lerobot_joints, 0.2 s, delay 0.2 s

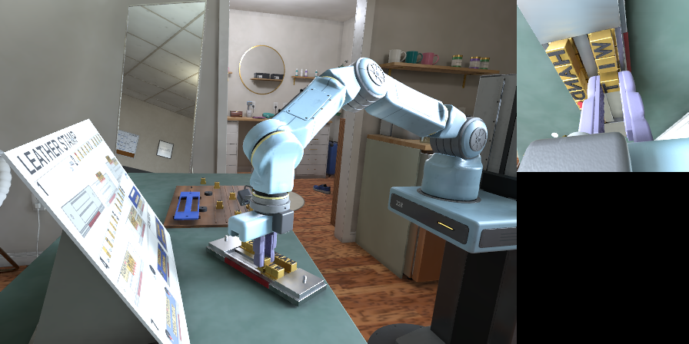R joints -9 68 31 57 -54 73 -102, 689 253 42, 0 -1 -100, 87 50 0, 15. Torso joints 525. Base. Camera 843 770 312, -24 -95 -21, -97 24 4
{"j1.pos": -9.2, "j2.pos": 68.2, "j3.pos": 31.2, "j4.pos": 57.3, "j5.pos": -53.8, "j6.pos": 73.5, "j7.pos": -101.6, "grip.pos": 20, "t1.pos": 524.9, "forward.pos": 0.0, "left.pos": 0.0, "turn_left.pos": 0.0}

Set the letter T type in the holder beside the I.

{"j1.pos": -9.4, "j2.pos": 68.6, "j3.pos": 31.2, "j4.pos": 57.6, "j5.pos": -53.8, "j6.pos": 72.7, "j7.pos": -100.8, "grip.pos": 0, "t1.pos": 524.9, "forward.pos": 0.0, "left.pos": 0.0, "turn_left.pos": 0.0}
